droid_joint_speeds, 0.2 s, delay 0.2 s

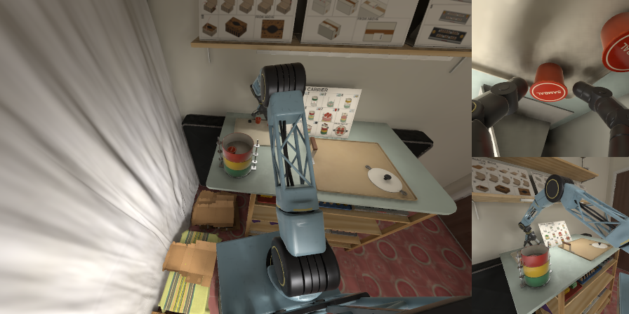R joints 3 48 -6 73 -24 54 -5, 891 -214 41, 7 -42 -91, 98 19 -1, 55, tips 0 -40 176, 30 125 157, 0 38 178, -30 124 157. Torso joints 472. Base. Camera 18 189 697, 66 -12 -74, -18 -98 0

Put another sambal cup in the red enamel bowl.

[0.00, 0.00, 0.00, 0.00, 0.00, 0.00, 0.00, 0.84, 0.000, 0.007, -0.002, 0.000, 0.000, 0.000, 0.000, -0.009, -0.002, 0.000, 0.000, 0.000, 0.000, 0.000, 0.000, 0.00]
